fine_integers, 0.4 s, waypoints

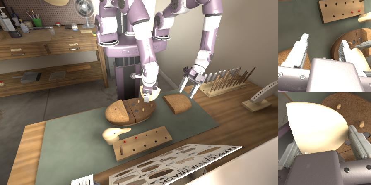R 375 -50 150, -30 19 -94, 77 -53 -35, 88. L 496 111 202, 33 -59 -74, -43 -79 44, 62. Base. Camera 869 -335 644, -69 32 -65, 39 92 4
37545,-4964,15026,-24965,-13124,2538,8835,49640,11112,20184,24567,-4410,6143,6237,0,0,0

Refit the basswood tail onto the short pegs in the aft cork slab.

37473,-5142,14708,-23260,-17215,2770,7838,51087,14092,18892,26315,-7120,7741,6237,1,5,-1
